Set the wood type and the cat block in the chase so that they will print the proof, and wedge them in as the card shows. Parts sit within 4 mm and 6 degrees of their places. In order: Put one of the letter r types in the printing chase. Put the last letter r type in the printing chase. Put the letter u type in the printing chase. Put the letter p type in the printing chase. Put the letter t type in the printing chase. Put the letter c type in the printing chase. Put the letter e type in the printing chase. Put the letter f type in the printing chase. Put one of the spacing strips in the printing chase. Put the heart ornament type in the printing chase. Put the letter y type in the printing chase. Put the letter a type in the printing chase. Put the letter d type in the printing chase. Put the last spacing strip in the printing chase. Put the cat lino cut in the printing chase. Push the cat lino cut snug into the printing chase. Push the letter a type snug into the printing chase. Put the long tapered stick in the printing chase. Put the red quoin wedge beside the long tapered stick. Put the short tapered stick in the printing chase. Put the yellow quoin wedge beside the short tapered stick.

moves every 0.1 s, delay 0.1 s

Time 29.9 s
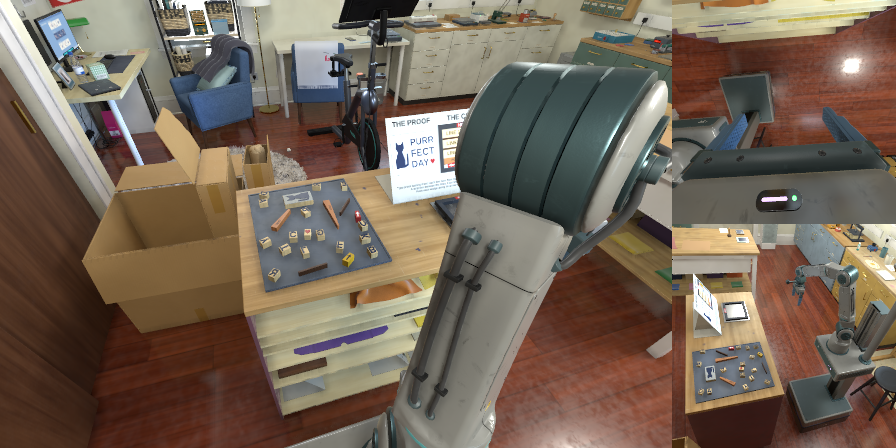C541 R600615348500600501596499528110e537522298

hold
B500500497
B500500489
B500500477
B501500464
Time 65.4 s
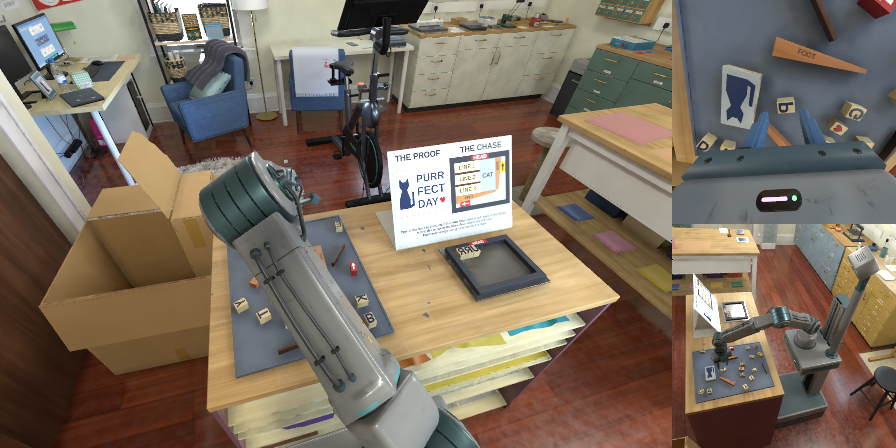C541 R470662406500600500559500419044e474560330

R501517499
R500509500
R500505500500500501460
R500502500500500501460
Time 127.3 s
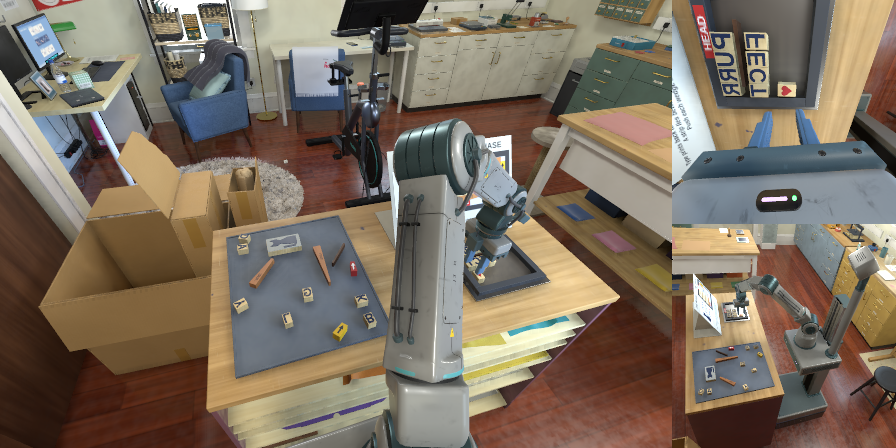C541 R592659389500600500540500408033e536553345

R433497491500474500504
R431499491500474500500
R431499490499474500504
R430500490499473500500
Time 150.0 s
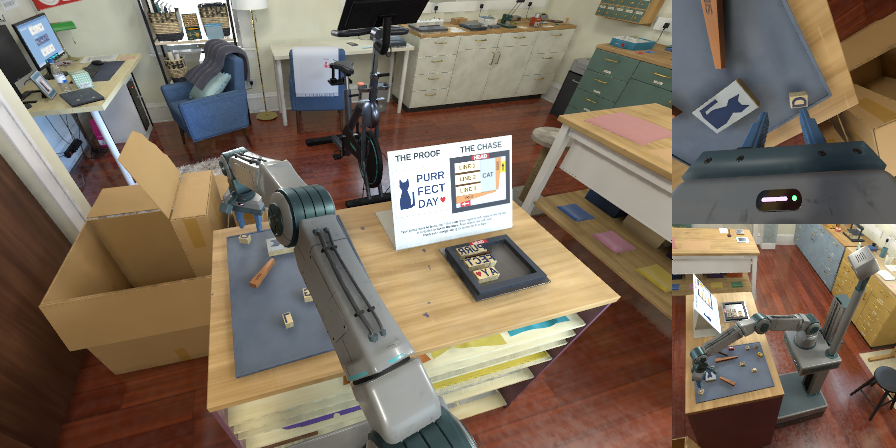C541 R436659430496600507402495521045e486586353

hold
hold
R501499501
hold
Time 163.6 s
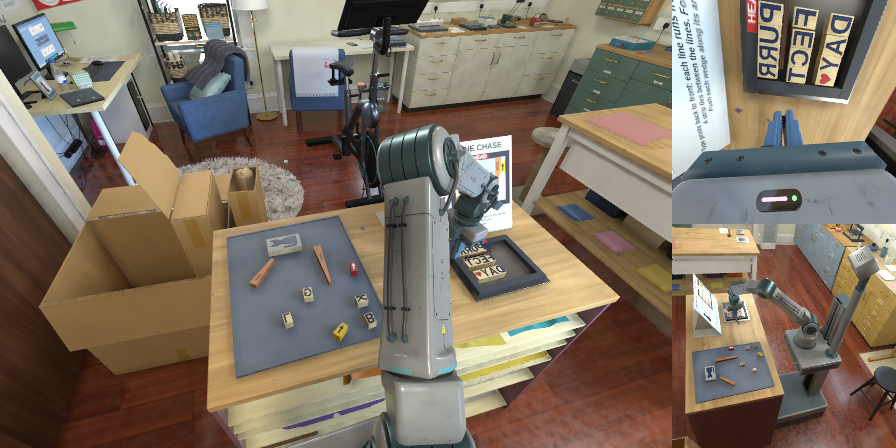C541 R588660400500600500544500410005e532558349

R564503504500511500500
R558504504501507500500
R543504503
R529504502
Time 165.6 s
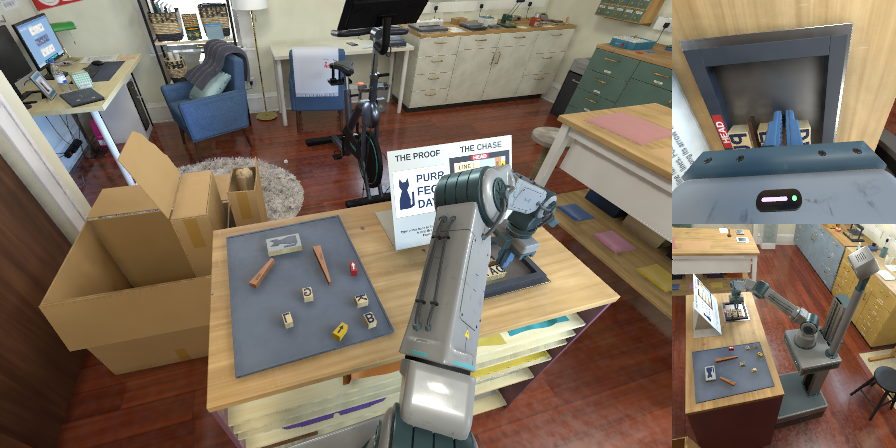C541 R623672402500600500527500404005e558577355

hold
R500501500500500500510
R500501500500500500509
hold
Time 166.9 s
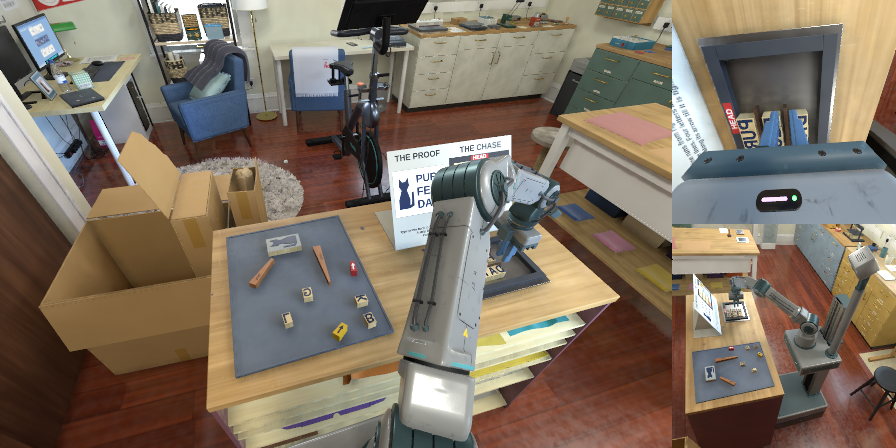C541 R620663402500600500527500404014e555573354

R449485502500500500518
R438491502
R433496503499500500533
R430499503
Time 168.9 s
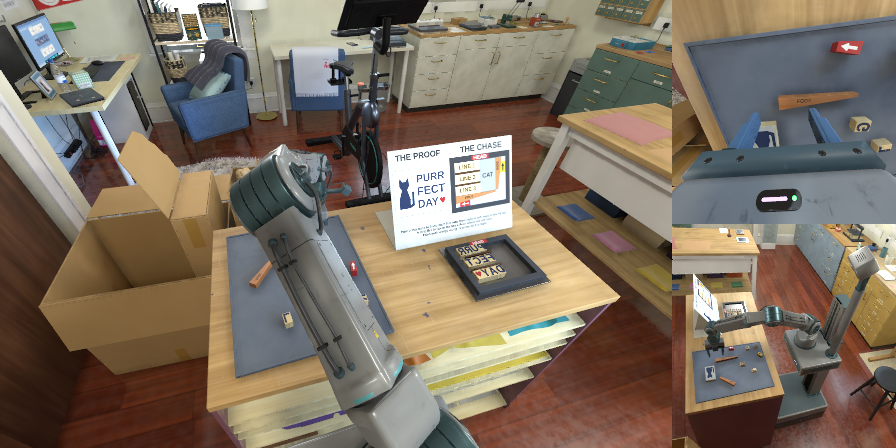C541 R485658418500600500527500404070e480563338

R443506513
R457507510
R472506506
R487503503
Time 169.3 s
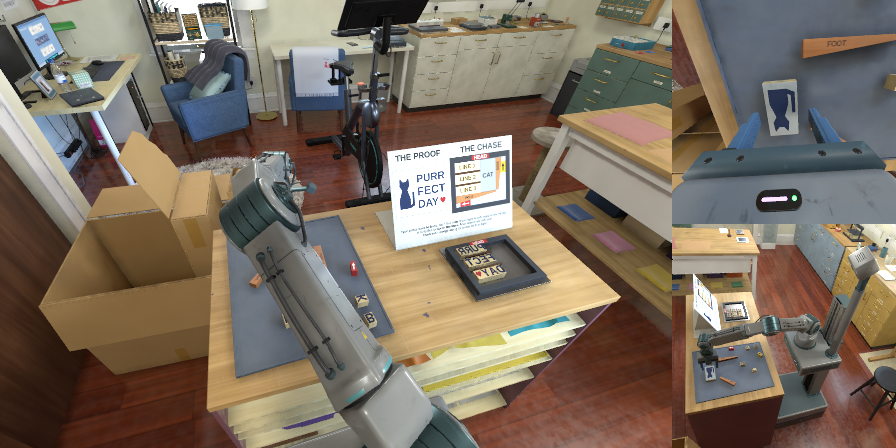C541 R465660423500600500527500404070e474574340

hold
hold
hold
hold
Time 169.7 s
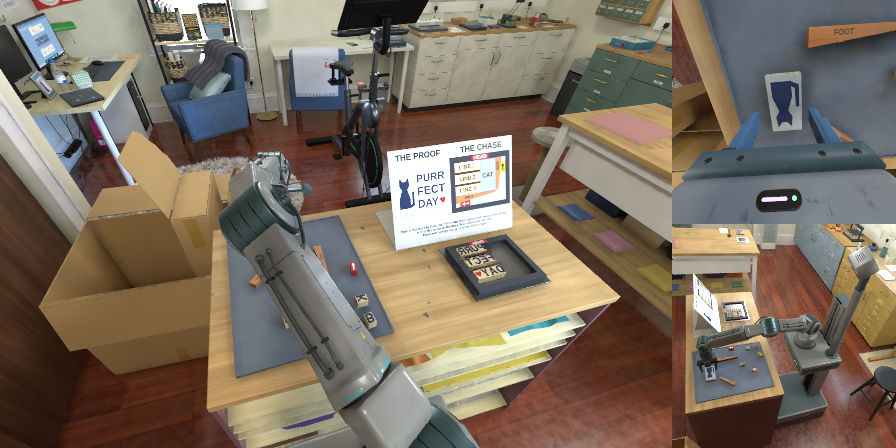C541 R461660424500600500527500404070e473576341

R502505500
R503511499
R503515499
R502515500e496508501
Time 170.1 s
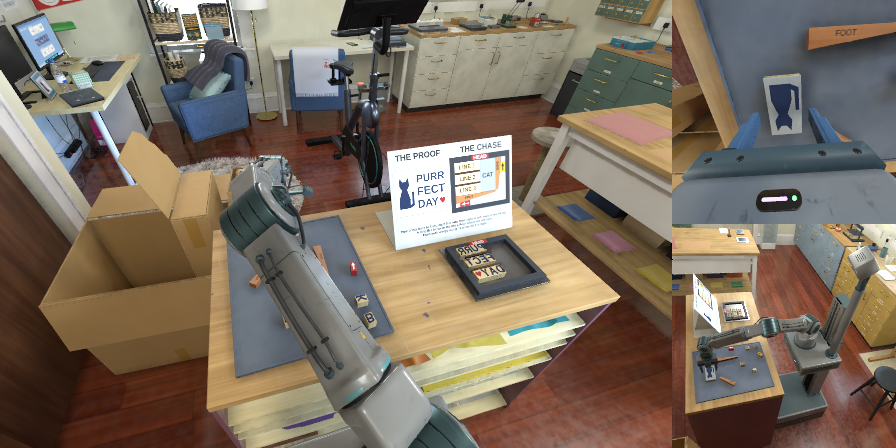C541 R462663424500600500527500404070e473577341

R502516500
R501517499
R500514499
R500509500
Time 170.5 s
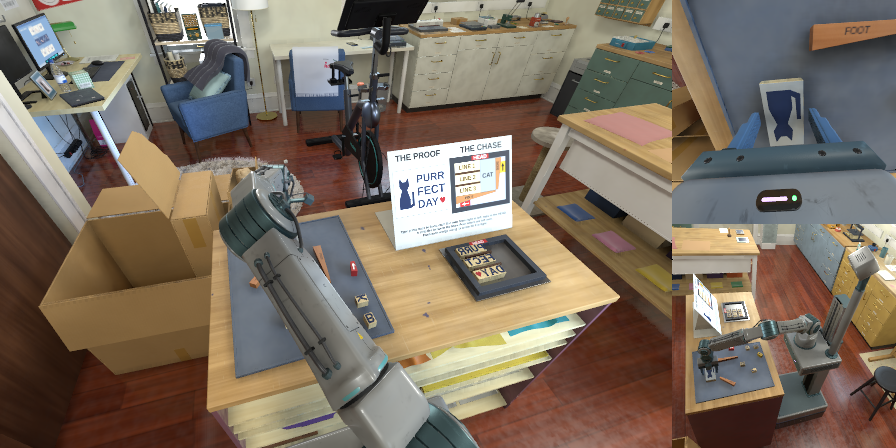C541 R463669424500600500527500404070e472580342

R500505500
R501502500500500500460
R501501500500500500460
R500500500500500500460
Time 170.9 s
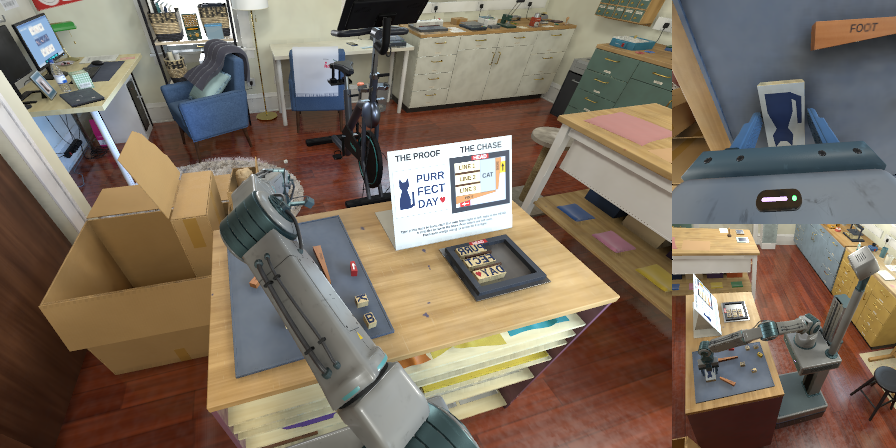C541 R463672424500600500527500404065e471582342

R500500500500500500490
R500499500500500500490
R500495500500500500490
R500489500
R500481500
R501477500
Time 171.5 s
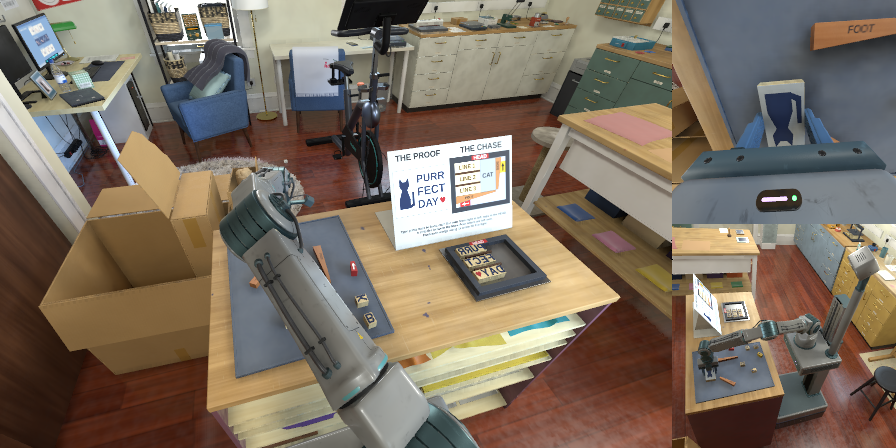C541 R463670424500600500527500404056e472580342

R508477498500503500500
R518482493500506500500
R534486488500510500500
R547489483500514500500
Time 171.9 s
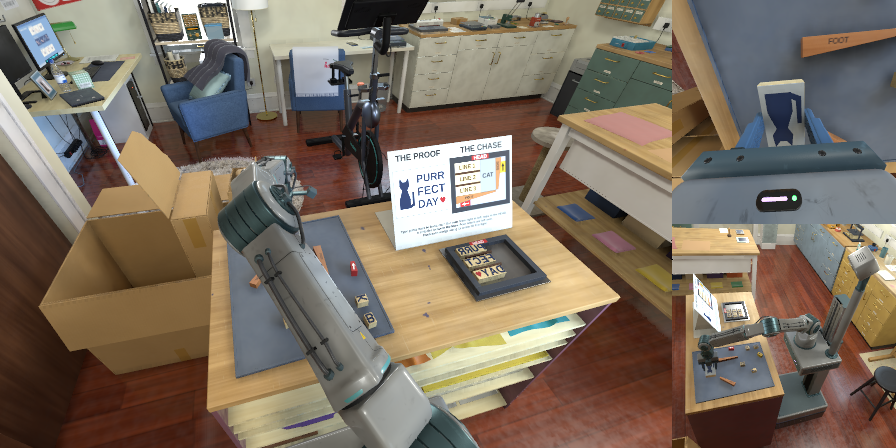C541 R466662422500600500523500403056e473574339

R558493481500517500500e510474490
R562497479500518499500
R564499480499519499500
R565499481499519499500
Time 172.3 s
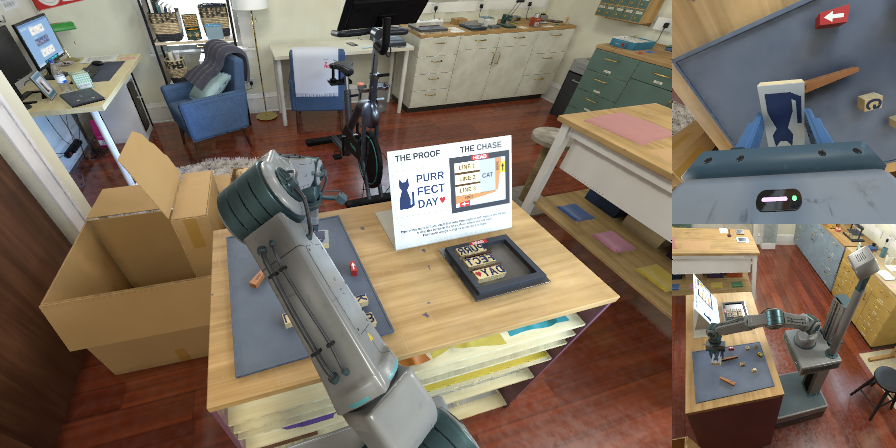C541 R488659415500600501501501400056e477563335

R566499483500519500500
R565499484500520500500
R565500486500520500500
R565500488500519499500e521498511
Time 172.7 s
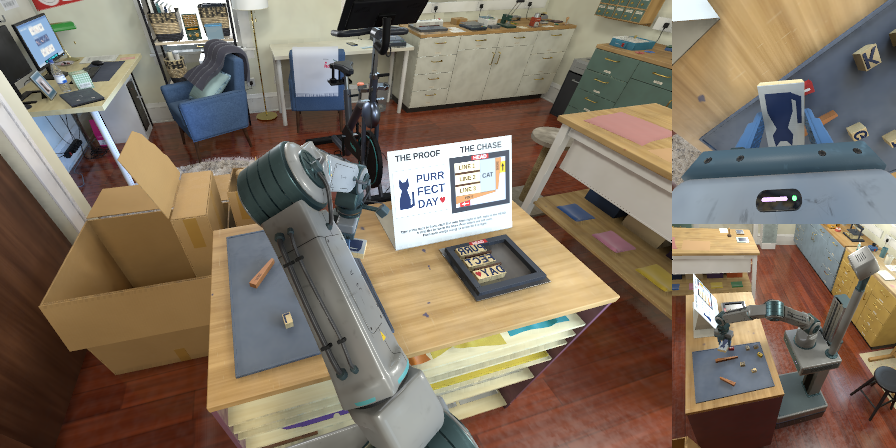C541 R514659407500600500473500404056e486557336

R565500490500519499500e522501513
R565499492500519500500e525504516
R566500495500519500500
R566500497500519500500
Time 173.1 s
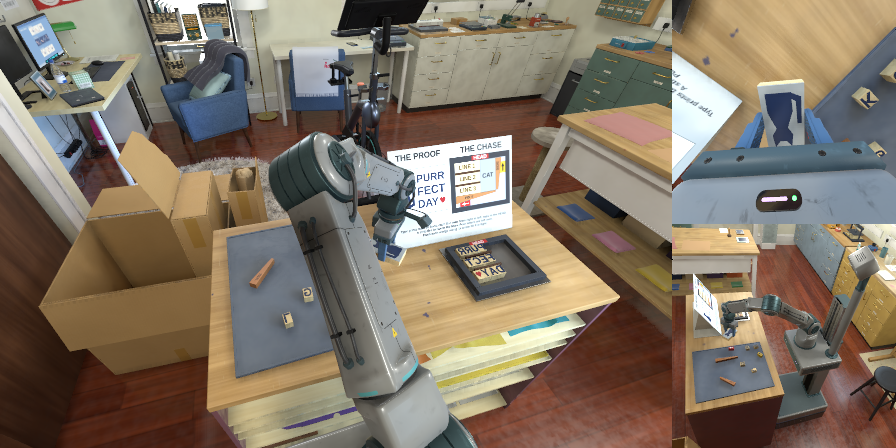C541 R541659403500600500448500415056e496557342

R565500500500519500500
R566499502500519500500
R567500504500519499500
R567500505500520499500
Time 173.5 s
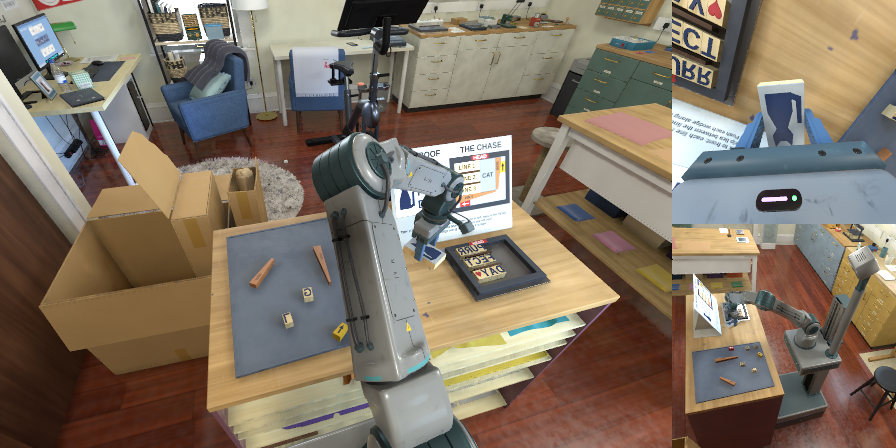C541 R568659402500600500427500432056e510561350

R566500507500520500500
R566500509500519500500e547528517
R566501511501517500500e550530514
R565502512501516499500e554532511
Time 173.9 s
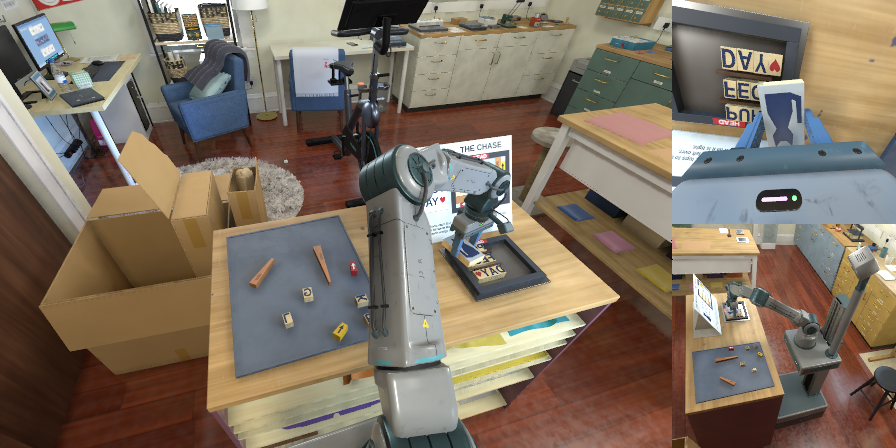C541 R596659405500600499411499455056e528571357

R562503512501512499500
R556504511500508500500
R542504509
R528504506501501500500
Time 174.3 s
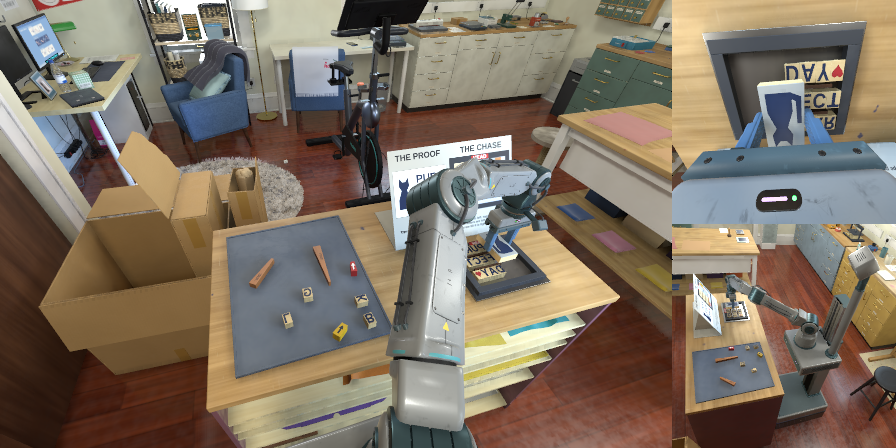C541 R621660409500600499404500472056e551584360

R513502503
hold
R500499500
hold
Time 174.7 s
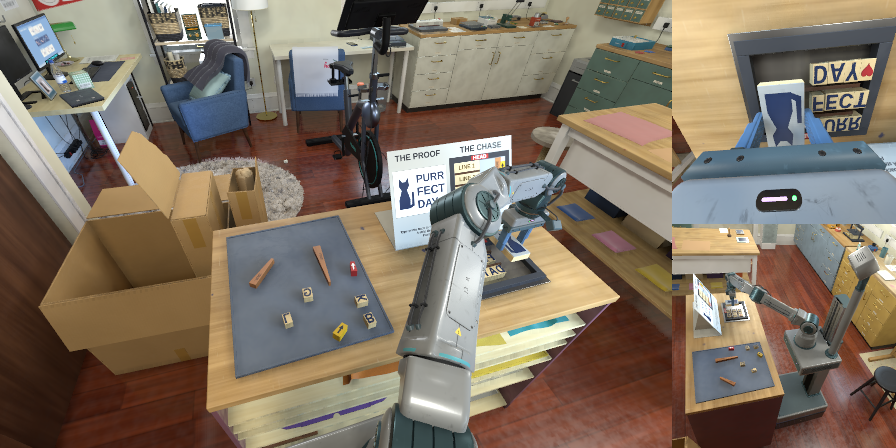C541 R629661411500600500404500473056e559589359

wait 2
R499507499
R499514499
R499518499
R500515500
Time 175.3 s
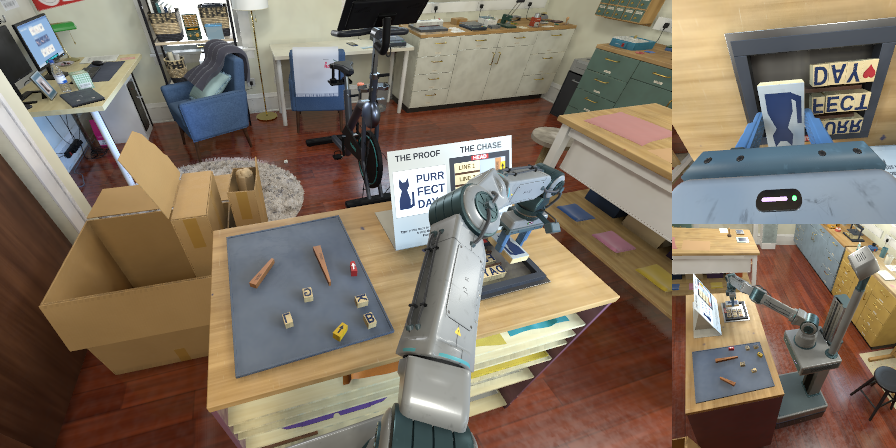C541 R629664410500600500404500472056e559590359

R500513500
R500511501
R499508501
R499505501
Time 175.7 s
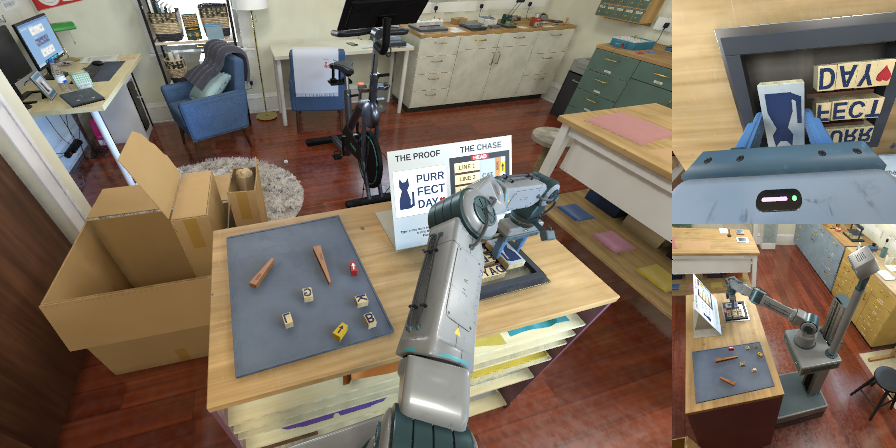C541 R629669410500600500404500472056e560592360

R499503501
R499502501500501500510
R499501500500501500506
hold
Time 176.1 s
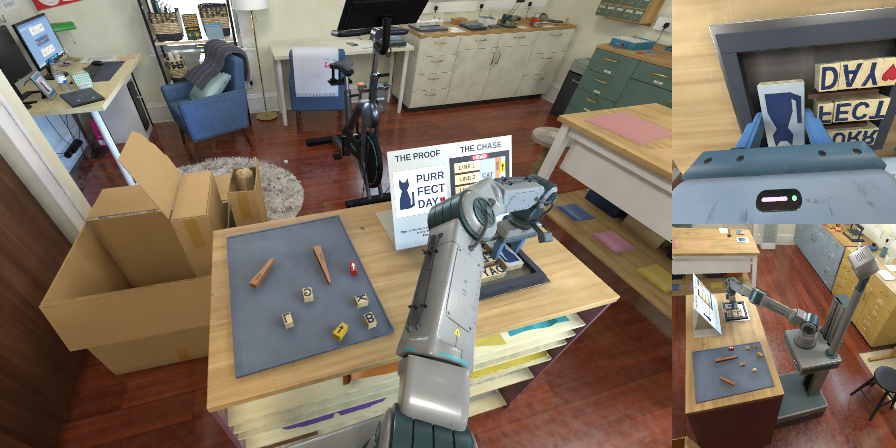C541 R628671411500600500404500473063e560593360

hold
R500499500
R500495500
R500490500
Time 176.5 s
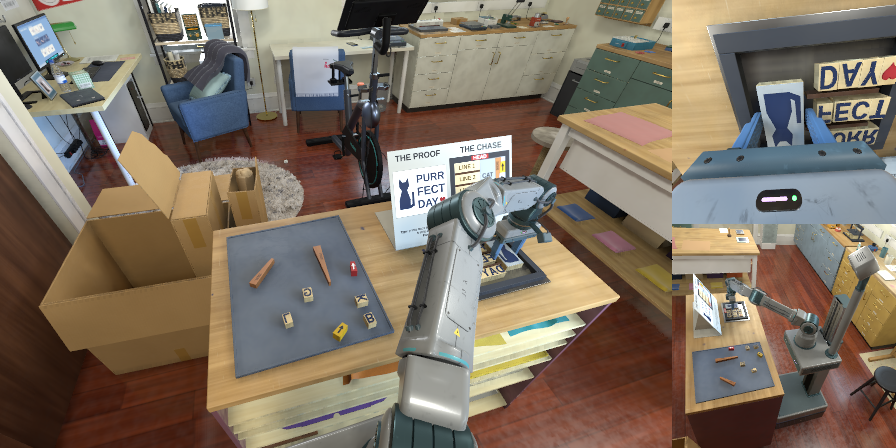C541 R628671411500600500404500473062e559593360

R500486500
R502484501500500500469
R508488503
R516494505500500500460
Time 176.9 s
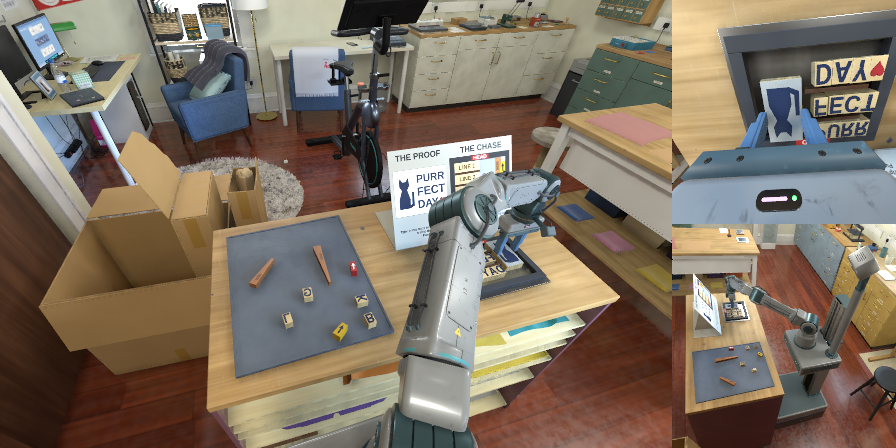C541 R629666411500600500404500473033e559591359

R521499506500500500470
R522502506
R516506504
R509509503
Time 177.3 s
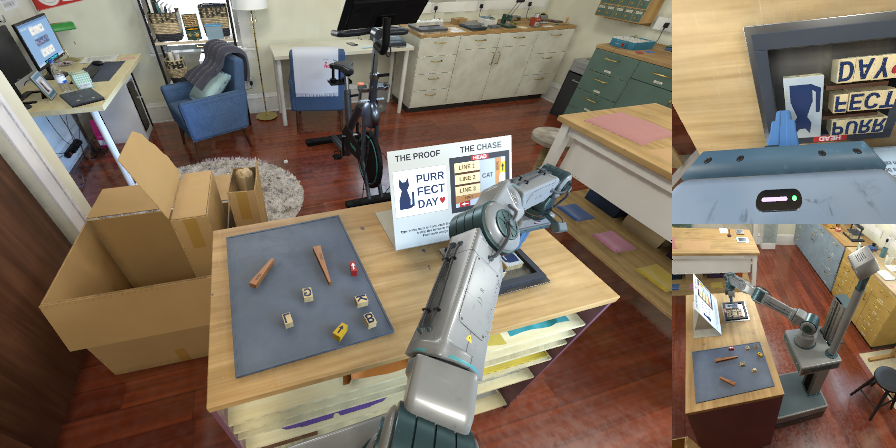C541 R637665414500600500404500473000e570597356

R503509502
R499508500
R496505499
R492501498
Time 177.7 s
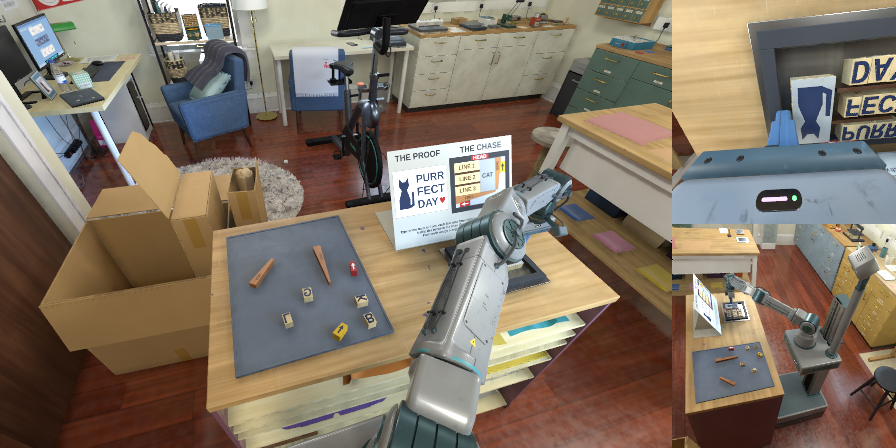C541 R638669414500600500404500473000e573601355

R490500497
R490500497
R491500498e487495506
R492500498e488498506
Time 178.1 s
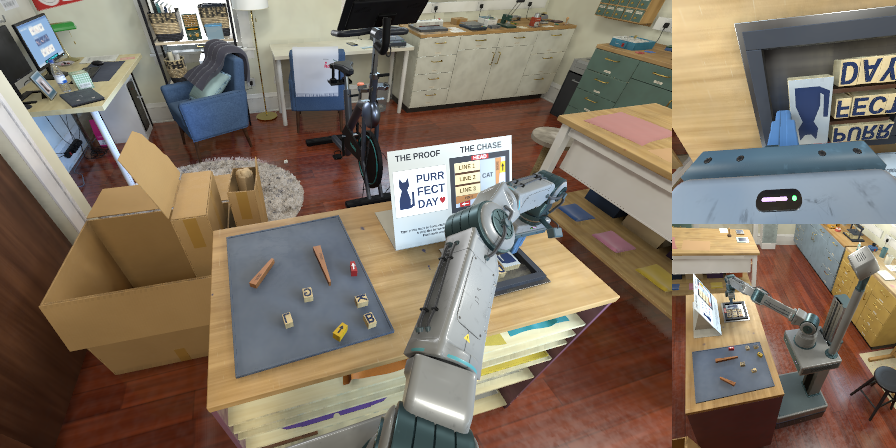C541 R634669413500600500404500473000e568597357

R494500498e491497503
R496499498
R501499500
R505497501
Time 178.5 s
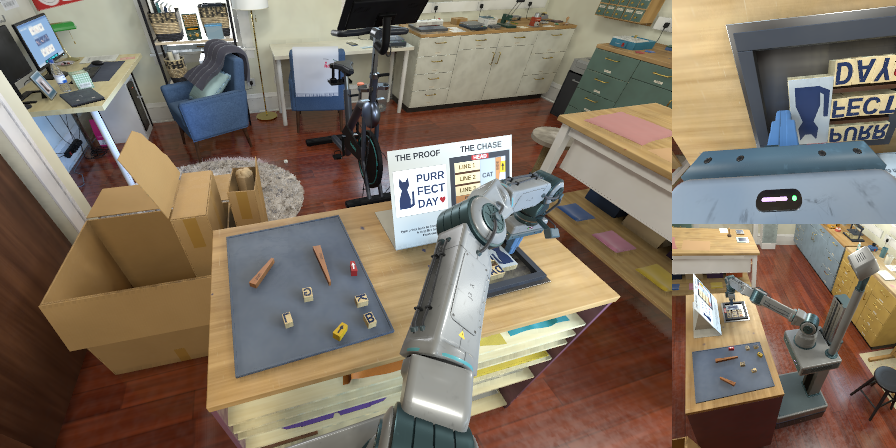C541 R632669412500600500404500473000e564596358

R505492499
R501488494500500500520
R492487484
R484490473500500500518
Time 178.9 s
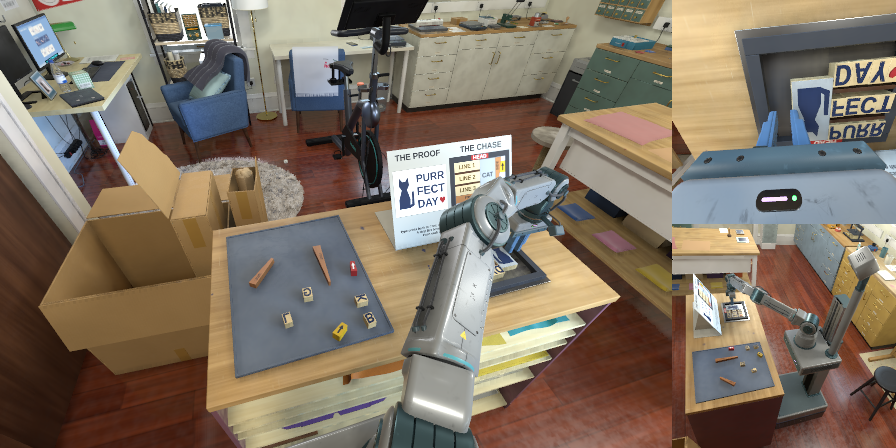C541 R633666411500600500404500473020e565595358

R474494462
R467497456
R463500456e455465497
R464501460e461472496
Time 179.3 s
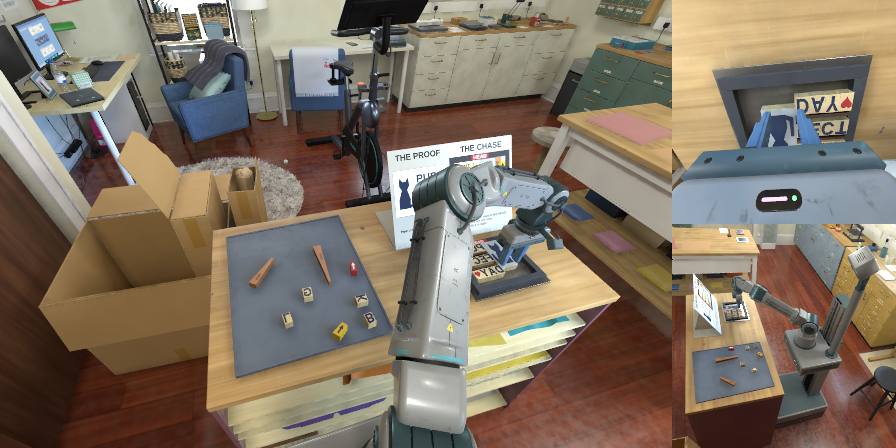C541 R622664395500600501404500473036e550579358

R472505472
R481508483
R490511493
R495511499
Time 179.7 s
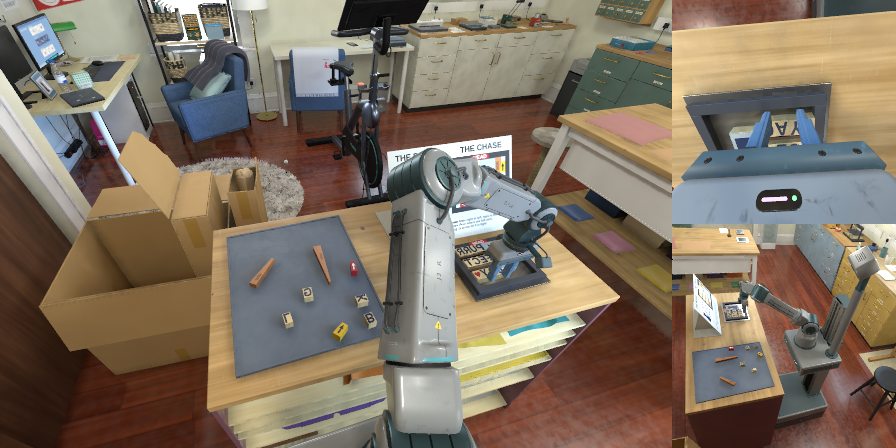C541 R612666386500600501404500473036e538571357

R498507502
R499504505
R498501507
R498500508
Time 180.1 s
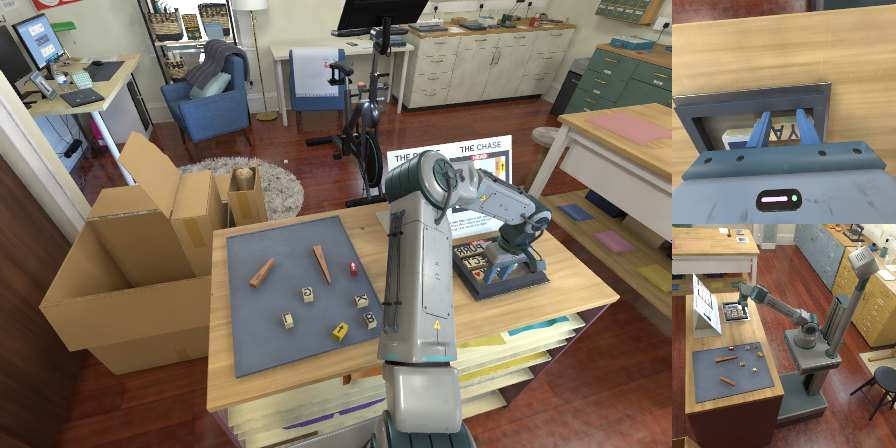C541 R611669387500600500404500473036e537572358

R498500509
R498500508
R498500507
R498500505
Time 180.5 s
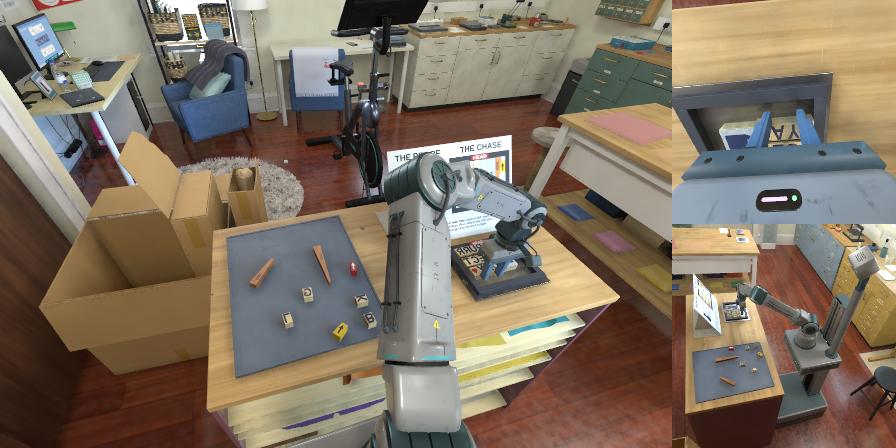C541 R610669390500600500404500473036e537573358

R500500500
R501498496
R501492496
R501487497
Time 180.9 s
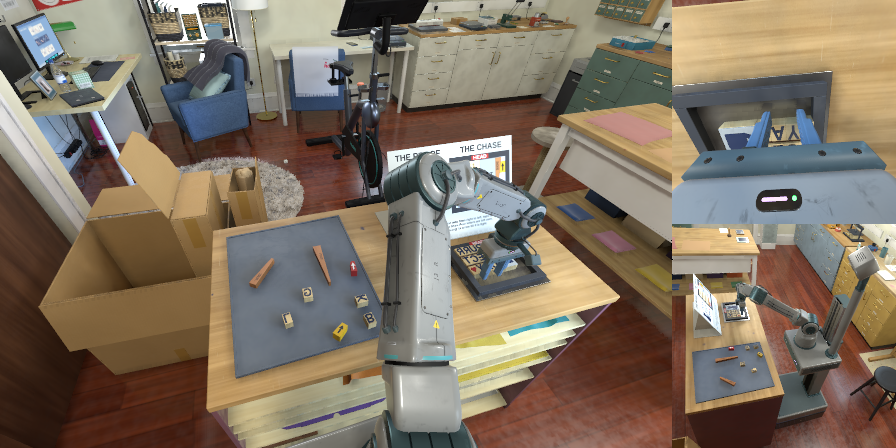C541 R610669389500600500404500473036e537573358

R500490499
R500496500
hold
hold
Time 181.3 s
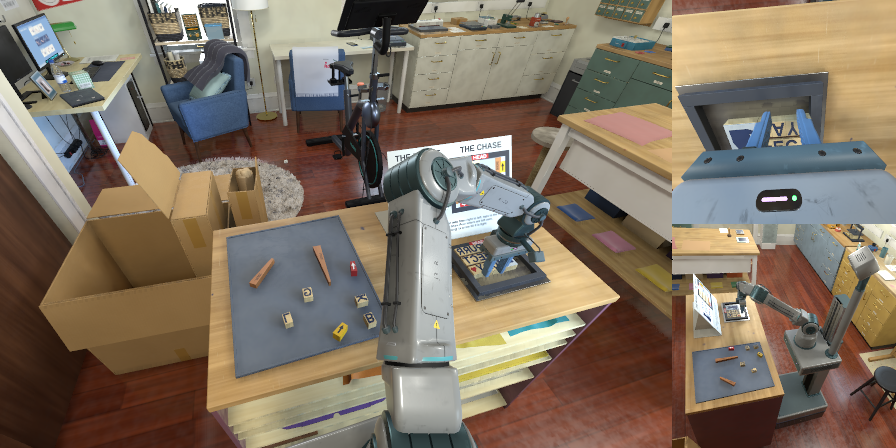C541 R610665389500600500404500473036e536571357

R491490500
R481481500
R465478500500499500500
R452484499500499500495e459481489
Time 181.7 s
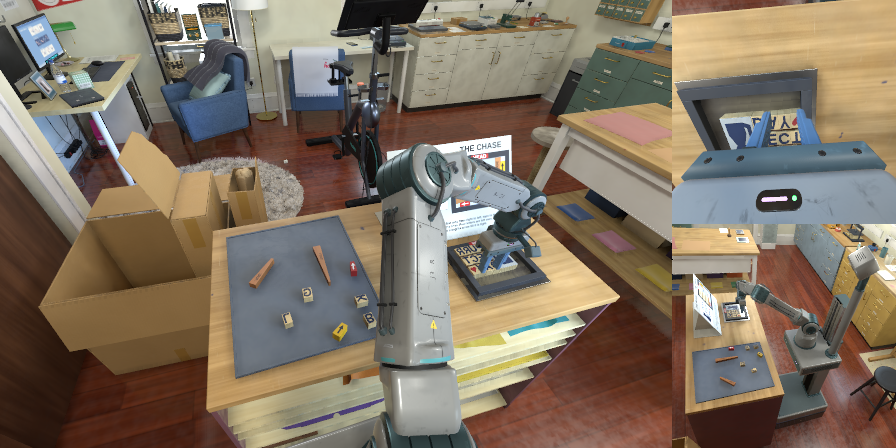C541 R605661389500600500404500473036e533568356

R442491499
R436496499499500500490
R435499499499500500500
R435500500500499500486
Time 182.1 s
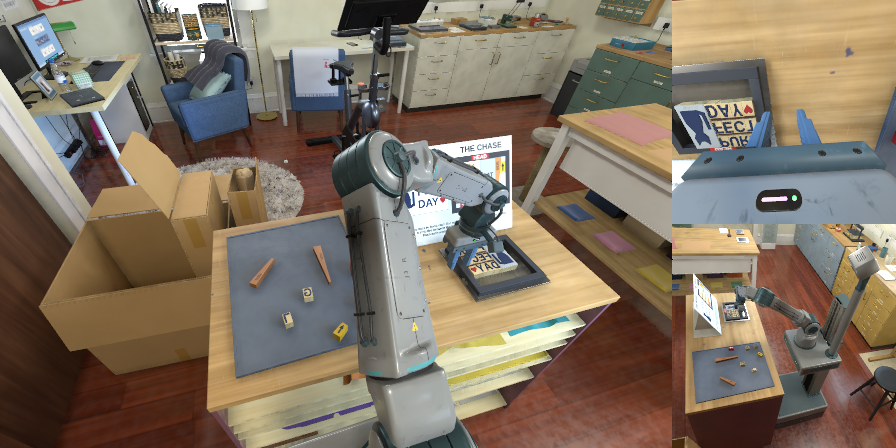C541 R584657389500600500404500472036e515560350

R435500499500499500500e455491479
R435500499e455494478
R434500499
R434500500
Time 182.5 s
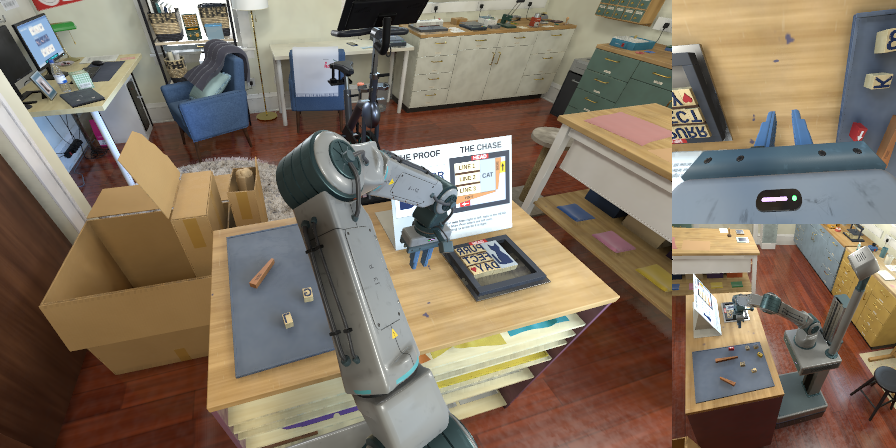C541 R554658389500600500404500471022e496556342

R435500499500499500500
R435500499
R435501499e466503474
R436502499
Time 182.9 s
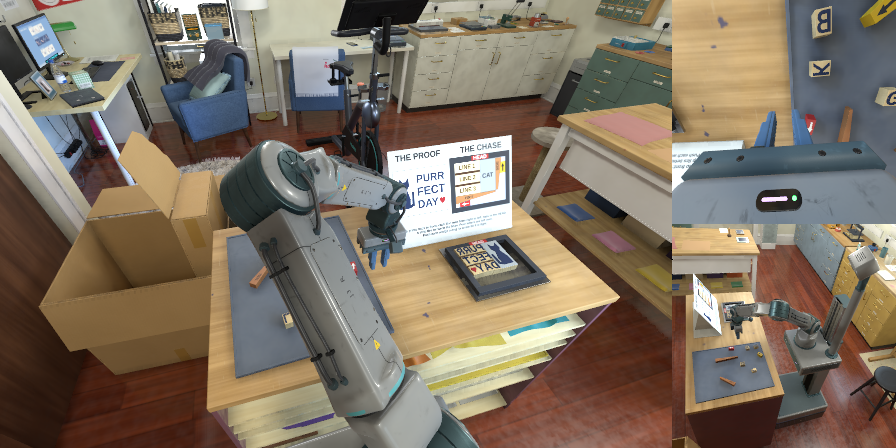C541 R527658389500600500404500471022e481554331

R439504500
R445505499500499500500
R459506499
R473506500
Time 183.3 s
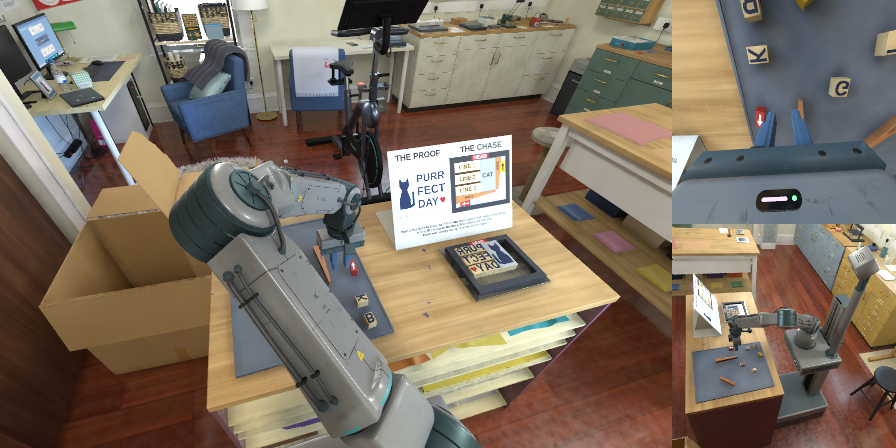C541 R503659389500600500405500470022e469556321

R487504500
hold
R500500500
hold
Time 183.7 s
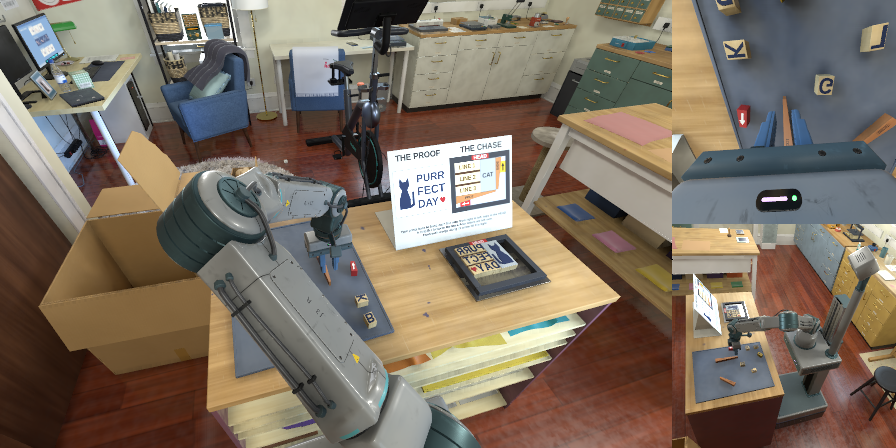C541 R498660389500600500405500470022e466558319

hold
hold
R501507496
R502514492
R502518492
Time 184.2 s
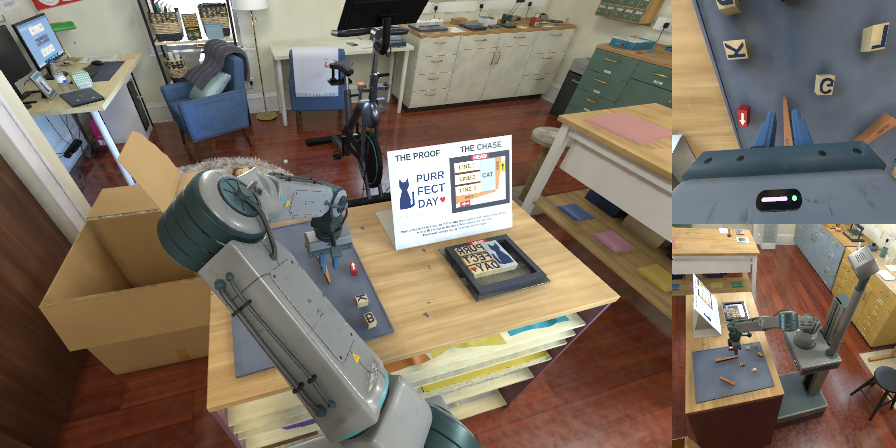C541 R498661388500600500405500470022e466558319

R501517494
R500517497e496509506
R500517499e496510507
R500513500e497508505
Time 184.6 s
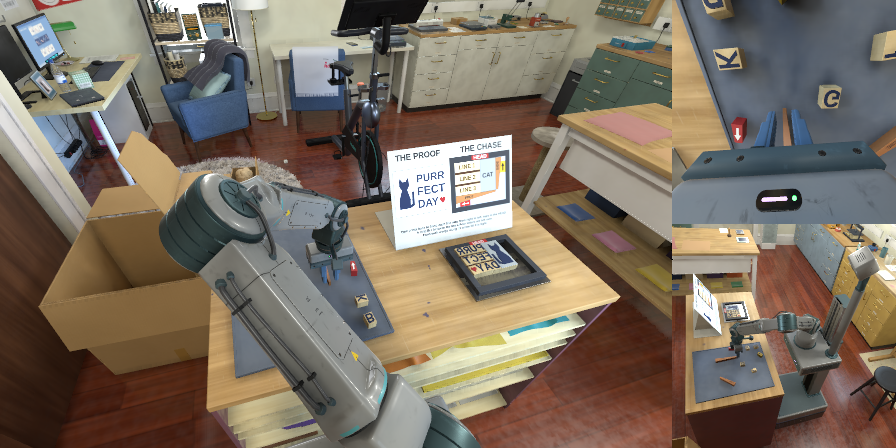C541 R498667386500600500405500470022e465560321

R500508500
R500504500
R500502500500500500478
R500501500
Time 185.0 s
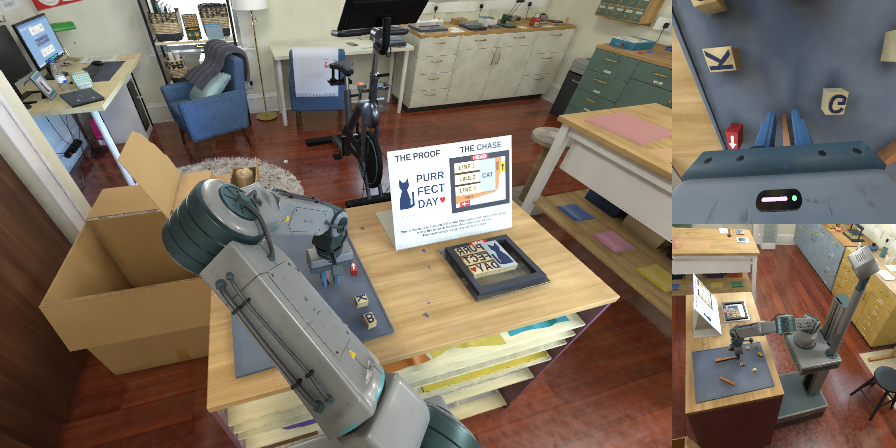C541 R498672386500600500405500470022e464563322

hold
hold
R500499500
R500495500
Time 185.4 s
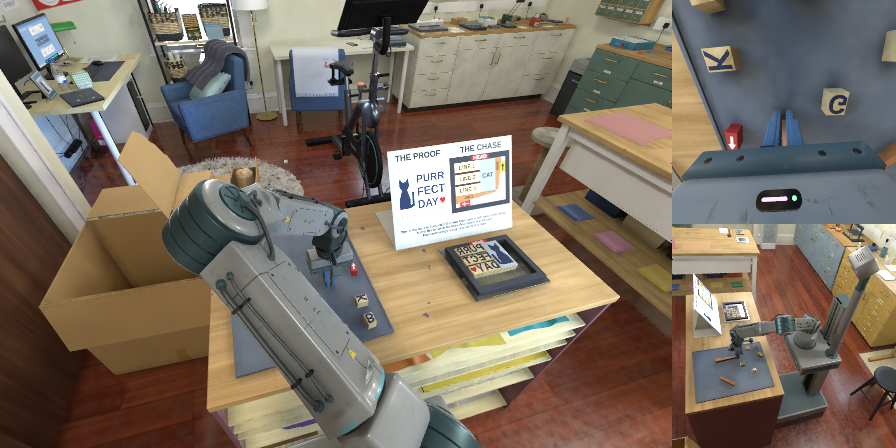C541 R498673386500600500405500470006e464563322

R500489500
R500482500
R502477500500499500500
R509478501500497500500
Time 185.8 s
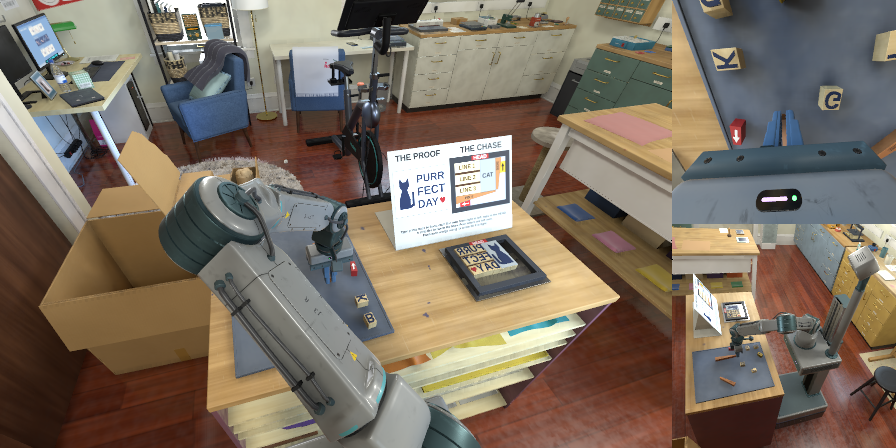C541 R498668386500600500405500470006e465561321

R519482502500493500500
R535487504499488500500
R548490505499483501500
R559494506500479501500e534491524
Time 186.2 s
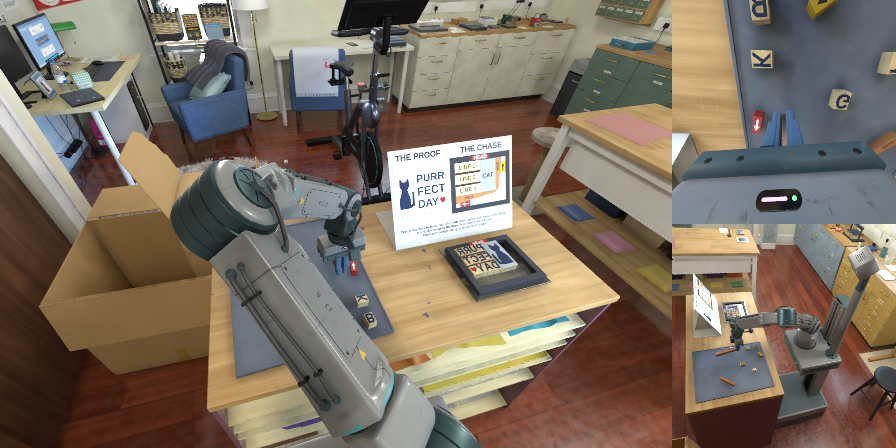C541 R509661387500600500409500458006e470556321

R564498506500477500500
R566500506500476500500
R565500507500476500500
R566500506501476500500
